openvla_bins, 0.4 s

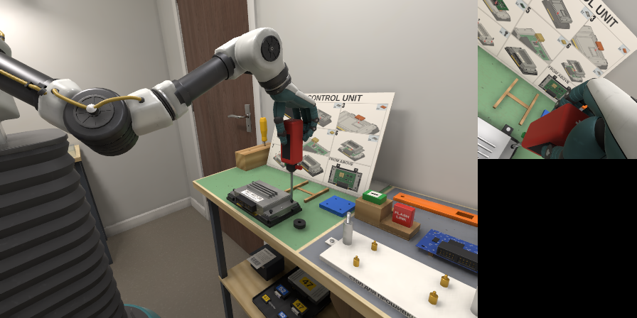R 129 -54 579, 8 95 31, 80 -25 55, 35, tips 13 21 124, 21 71 126, 5 72 126, -13 67 122, -28 65 109. Base. Camera 356, -9 -94 -32

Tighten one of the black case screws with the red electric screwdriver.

128 131 128 128 128 128 53 129 128 129 128 128 128 128 128 128 128 128 128 128 128 128 128 128 128
